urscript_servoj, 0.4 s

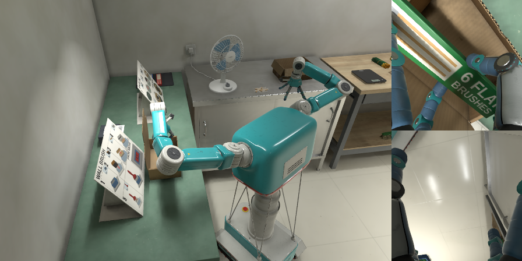R joints 131 130 -94 131 116 -112 121, 232 -467 136, 2 -1 -100, 0 -100 1, 126, tips 0 -73 123, 94 0 110, 0 72 123, -94 0 110. L joints 98 101 -72 109 115 -94 92, 402 421 135, 9 -10 -99, -50 -86 4, 34, tips 0 24 122, 85 0 118, 0 -24 122, -87 0 116. Torso joints 303. Base. Camera -571 1003 1045, 62 -51 -60, -65 -76 -2
servoj([2.2849, 2.2689, -1.6337, 2.2880, 2.0282, -1.9624, 2.1086]) # right
rq_move(0) # right
set_thumb([0.000, -0.073, 0.123]) # right
set_index([0.094, 0.000, 0.110]) # right
set_middle([0.000, 0.072, 0.123]) # right
set_ring([-0.094, 0.000, 0.110]) # right
servoj([1.7084, 1.7697, -1.2524, 1.8958, 2.0033, -1.6392, 1.6011]) # left
rq_move(186) # left
set_thumb([0.000, 0.024, 0.122]) # left
set_index([0.085, 0.000, 0.118]) # left
set_middle([0.000, -0.024, 0.122]) # left
set_ring([-0.087, 0.000, 0.116]) # left
set_torso([0.303])
set_base([0.000, 0.000, 0.0000])

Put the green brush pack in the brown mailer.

set_index([0.097, 0.000, 0.107]) # right
set_ring([-0.096, 0.000, 0.109]) # right
servoj([1.6479, 1.7999, -1.2780, 1.9218, 1.9935, -1.5969, 1.5170]) # left
rq_move(216) # left
set_thumb([0.000, 0.010, 0.116]) # left
set_index([0.086, 0.000, 0.117]) # left
set_middle([0.000, -0.004, 0.113]) # left
set_ring([-0.081, 0.000, 0.120]) # left
